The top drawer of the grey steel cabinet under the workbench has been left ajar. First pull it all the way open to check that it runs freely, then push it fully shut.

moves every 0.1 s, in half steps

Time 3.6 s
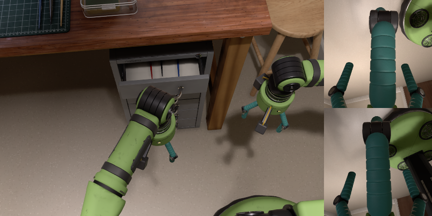C566 R566734348500600500600500508102e636683346 L493723325500600500600500508102e467671260

hold
L509512509505502494500
L524530520514504482500
L545554536526506466500
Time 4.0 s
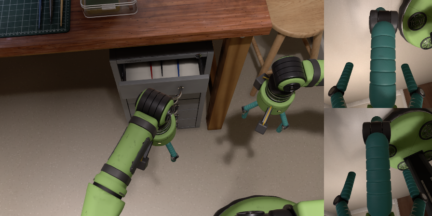C566 R566734348500600500600500508102e636683346 L494724326503600502600497507102e466673260

L563570550536506453500
L571576558541502446500
L571576562548498442500
L560574566551490444500
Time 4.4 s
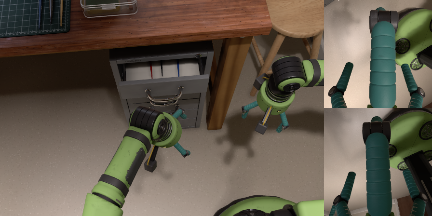C566 R566734348500600500600500508102e636683346 L506737335533591524594466501102e466675256

L546574573554480447500
L524572579556470457500
L500574583557462466500
L483564573551462479500
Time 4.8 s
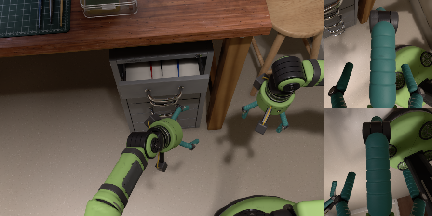C566 R566734348500600500600500508102e636683346 L510748347546570554583445500102e466678255

L475550557540466489500
L471536540532472497500
L475528531526478501500
L477524527523480502500
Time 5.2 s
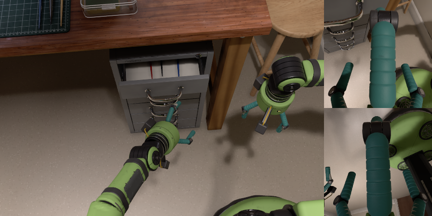C566 R566734348500600500600500508102e636683346 L506754354539558572581442502102e465683257

L471526531525478502500
Re500502500 L456532540534468507500
L442540542542460510500
L437538538542460514500
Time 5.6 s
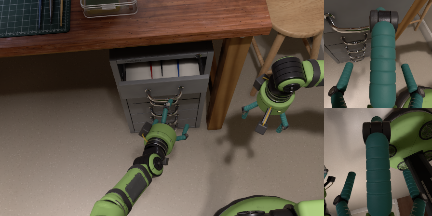C566 R566734348500600500600500508102e636683346 L500759360525544586582443505102e464689261

L448526527534468513500
L467514514522480510500e504542502
Le502528495
hold
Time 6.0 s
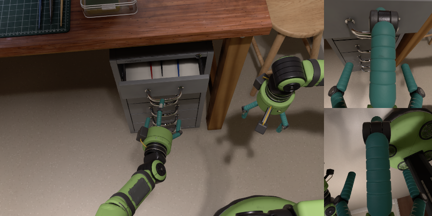C566 R566734348500600500600500508102e636683346 L495762363513534593584447507102e465697262

hold
hold
hold
hold
hold
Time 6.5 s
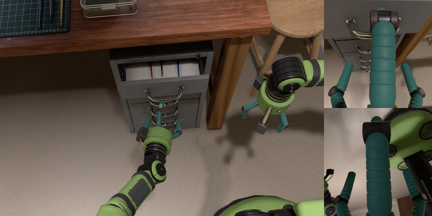C566 R566734348500600500600500508102e636683346 L495762363513534593584447507102e465698261

L502508521500500500460
L505514544500500500460
L506520564500500500460
L509524572500500500460
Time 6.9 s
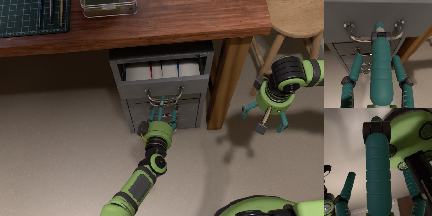C566 R566734348500600500600500508102e636683346 L495764369513534593585447508055e466705261

L510522566500502500480
L512520558
L508514541
L506510527
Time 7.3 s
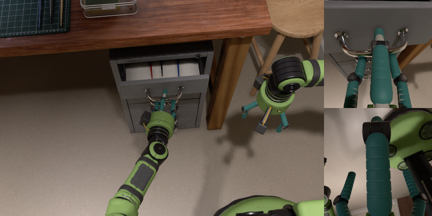C566 R566734348500600500600500508102e636683346 L497767378514533593585447507046e469715266

L502504514
hold
hold
L499500502500500500460
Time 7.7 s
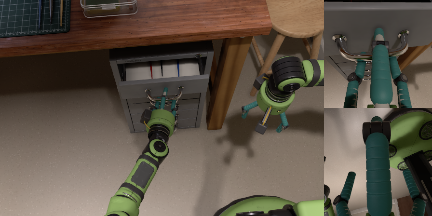C566 R566734348500600500600500508102e636683346 L497767379514533593585447507046e470716267

L500500500500500500460
L500500500500500500460
L500500500500500500471
hold
hold
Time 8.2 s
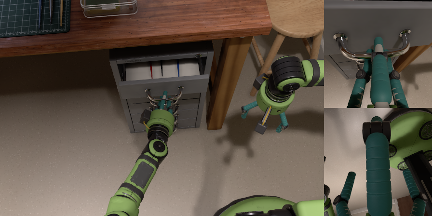C566 R566734348500600500600500508102e636683346 L497768379513534593584447507018e470716267

L503496497
L504498480
L506498457
L509498421
L510498393
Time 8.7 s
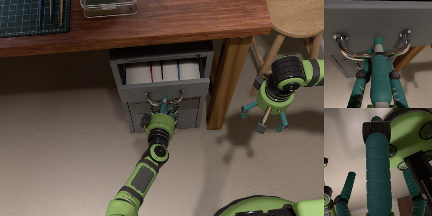C566 R566734349500600500600500508102e636683346 L497768374513534593584447507018e469714264

L512498374
L512498365
L514498362
L514498360
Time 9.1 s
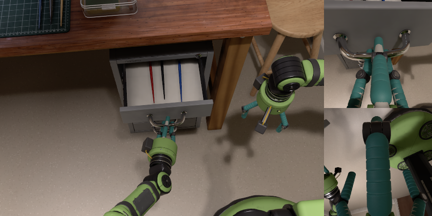C566 R566734348500600500600500508102e636683346 L499768354513533593584447507018e465699259

L514498360
L514498362
L511498371
L512498385
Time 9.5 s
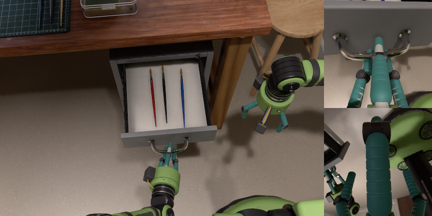C566 R566734348500600500600500508102e636683346 L500768333514533593584446507018e464687263

L510496404
L509496421
L507496440
L505496454
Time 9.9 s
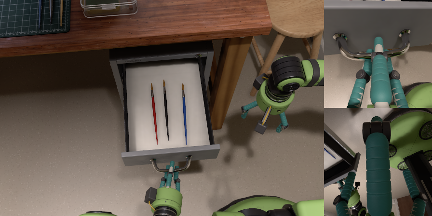C566 R566734348500600500600500508102e636683346 L502768319514533593584446507018e465685264

L504496467
L504496476
hold
hold
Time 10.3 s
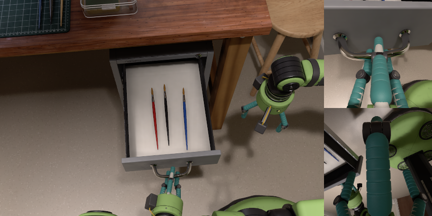C566 R566734349500600500600500508102e636683346 L502768316514533593584446507018e465685264

hold
L500498509
L497498531
L494500567
L491500608
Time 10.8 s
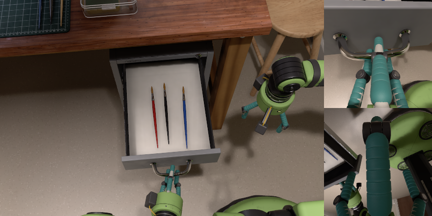C566 R566734348500600500600500508102e636683346 L502768318514533593584446507018e465685263

L490500631
L489500637
L489500637
L489500637
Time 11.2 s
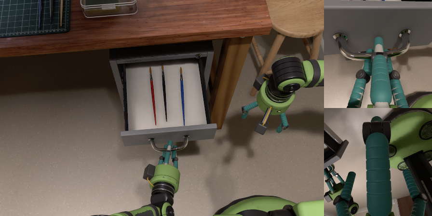C566 R566734348500600500600500508102e636683346 L500768339514533593584447507018e464689262

L488500639
L486500638
L486500638
L486500638
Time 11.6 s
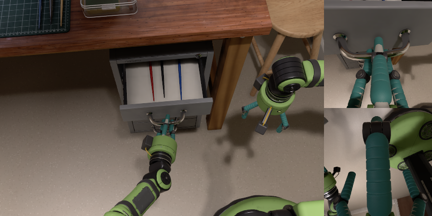C566 R566734348500600500600500508102e636683346 L498768361514534593584447507018e466705259

L486500638
L486500638
L489500629
L490500616
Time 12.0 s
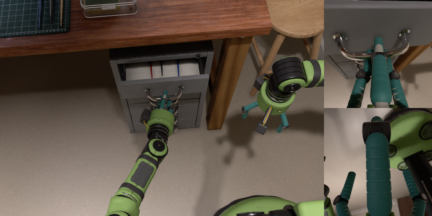C566 R566734348500600500600500508102e636683346 L497768382514534593584447507018e470717269

L492500597
L493498580
L495498561
L495498546
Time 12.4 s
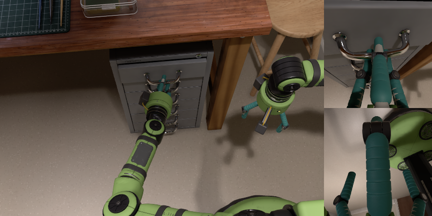C566 R566734348500600500600500508102e636683346 L495768396514534593584446507018e474720280

L496498533e508498530
L497498523e505496522
Le502496514
L498498510
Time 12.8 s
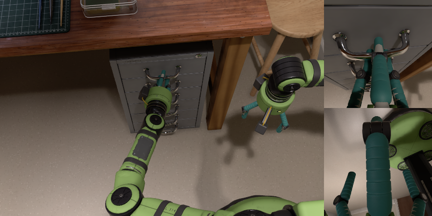C566 R566734348500600500600500508102e636683346 L495768399514534593584446507018e475720284

hold
hold
hold
L499500508
L498500504502500501523
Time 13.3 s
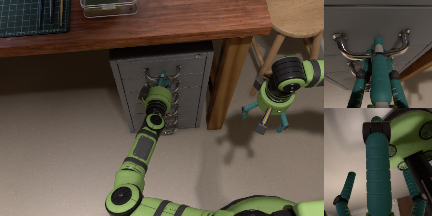C566 R566734348500600500600500508102e636683346 L495768399514534593584446507018e474720284

hold
hold
hold
L500498496
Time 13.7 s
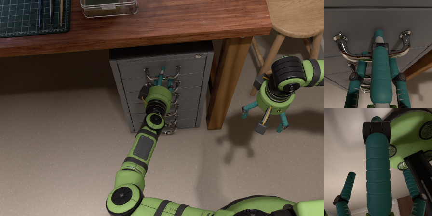C566 R566734348500600500600500508102e636683346 L495768400514533593584447506041e475720284

L499494482
L495488463500500500527
L491478437
L487470416500500500540
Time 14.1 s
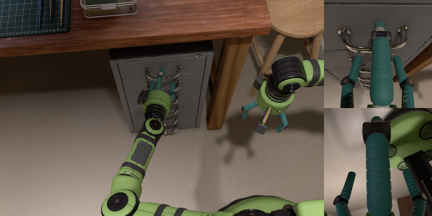C566 R566734348500600500600500508102e636683346 L494766394514533593584447507071e473718280

L487464402500500500531
L487462398500500500524
L487464402
L489466412
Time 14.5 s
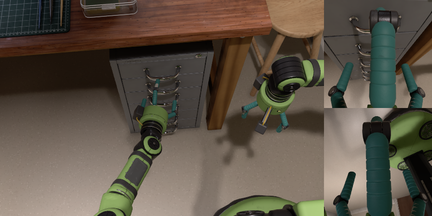C566 R566734348500600500600500508102e636683346 L491760378513533593584447507102e467708267

L492472429
L497478448
L499488469
hold
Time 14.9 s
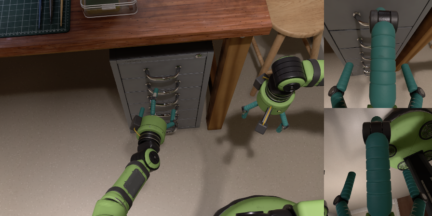C566 R566734348500600500600500508102e636683346 L491757370513533593584447507102e465698262

hold
hold
L500500500
hold
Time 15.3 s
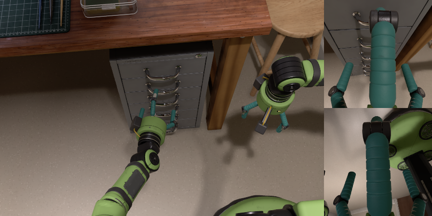C566 R566734348500600500600500508102e636683346 L491757369513533593584447507102e465697262

hold
hold
hold
hold
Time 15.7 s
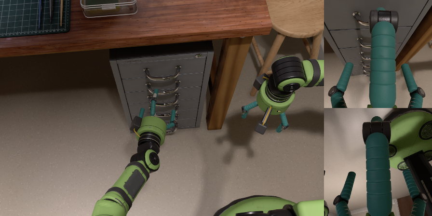C566 R566734348500600500600500508102e636683346 L491757369513533593584447507102e465697262

done
